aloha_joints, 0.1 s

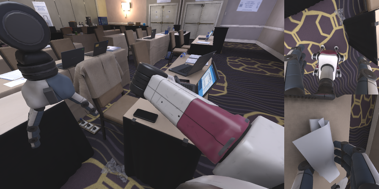R joints 112 -1 -62 79 -140 62 -83, 457 -592 21, -51 -26 -82, -73 -37 57, 5, tips 0 -9 142, 23 12 146, 0 13 146, -23 12 146. L joints 141 10 75 90 124 83 -17, 531 -22 269, 0 0 -100, 0 -100 0, 126, tips 0 76 145, 23 -74 147, 0 -74 147, -23 -74 147. Torso joints 121. Camera 221 -53 517, 67 -50 -55, -60 -80 0
[2.469, 0.181, 1.305, 1.578, 2.157, 1.446, -0.291, 1.00, 0.000, 0.076, 0.145, 0.023, -0.074, 0.147, 0.000, -0.074, 0.147, -0.023, -0.074, 0.147, 1.947, -0.010, -1.075, 1.373, -2.442, 1.076, -1.442, 0.04, 0.000, -0.009, 0.142, 0.023, 0.012, 0.146, 0.000, 0.013, 0.146, -0.023, 0.012, 0.146, 0.121]

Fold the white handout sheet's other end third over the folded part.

[2.470, 0.180, 1.305, 1.578, 2.158, 1.446, -0.290, 1.00, 0.000, 0.076, 0.145, 0.023, -0.074, 0.147, 0.000, -0.074, 0.147, -0.023, -0.074, 0.147, 2.010, 0.019, -1.038, 1.445, -2.389, 1.000, -1.528, 0.01, 0.000, -0.008, 0.142, 0.023, 0.011, 0.145, 0.000, 0.010, 0.145, -0.023, 0.009, 0.146, 0.121]
